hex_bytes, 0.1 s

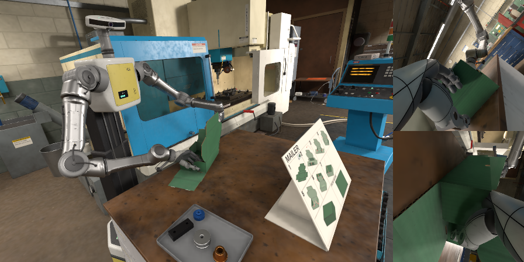R -37 526 830, 79 55 -29, 35 -1 94, 0, tips 17 43 134, 25 57 135, 6 55 135, -11 55 131. L 52 478 1134, -10 69 -72, 44 68 59, 55, tips 13 -15 134, 25 -86 136, 7 -86 136, -11 -87 132. Base. Camera 1404, -3 36 93, 100 9 0

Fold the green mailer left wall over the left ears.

800800800800800800FFF8008008008008008008008008008008008007EF7688498298067EB77E800800800800800800800800800800800800800800800
